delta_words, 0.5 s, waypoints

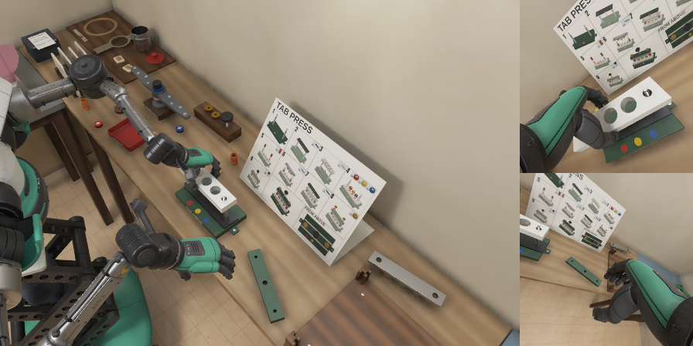R -114 807 411, 0 100 0, 92 0 40, 63, tips 15 8 124, 21 85 125, 4 86 125, -12 86 122, -28 88 109. L -157 943 763, 1 100 -1, -75 0 -67, 48, tips 15 -15 124, 24 -78 125, 6 -78 125, -10 -43 56, -22 -42 51. Base. Camera 1064, 0 77 64, 100 0 0

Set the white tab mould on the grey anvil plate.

R right 0 close 1t500500500m500501500r500500500l500499500 L down 5 tipaway 0 close 14t502469492i499516497m500516495r500500500l501500500 B500499500
